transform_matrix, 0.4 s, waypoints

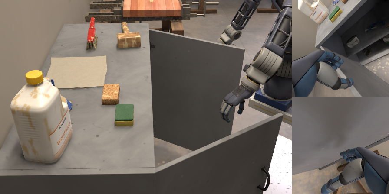R 675 22 702, 6 7 -100, 62 78 10, 81, tips 13 -10 103, 18 89 104, 3 90 105, -11 90 102. L 151 654 932, -3 -7 -100, -43 -90 8, 44, tips 13 -11 104, 18 -67 105, 3 -68 105, -10 -68 102. Camera -310 1546 1650, 59 -59 -56, -71 -70 -1
right matrix: -0.783 0.619 0.063 0.675 0.622 0.779 0.072 0.022 -0.004 0.096 -0.995 0.702; gripper: 0.081; thumb: 0.013 -0.010 0.103; index: 0.018 0.089 0.104; middle: 0.003 0.090 0.105; ring: -0.011 0.090 0.102
left matrix: 0.902 -0.432 -0.031 0.151 -0.433 -0.899 -0.071 0.654 0.002 0.077 -0.997 0.932; gripper: 0.044; thumb: 0.013 -0.011 0.104; index: 0.018 -0.067 0.105; middle: 0.003 -0.068 0.105; ring: -0.010 -0.068 0.102

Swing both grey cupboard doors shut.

right matrix: -0.783 0.619 0.063 0.675 0.622 0.779 0.073 0.022 -0.004 0.096 -0.995 0.702
left matrix: 0.902 -0.431 -0.034 0.054 -0.433 -0.899 -0.071 0.655 0.001 0.079 -0.997 0.911; gripper: 0.045; ring: -0.010 -0.069 0.102
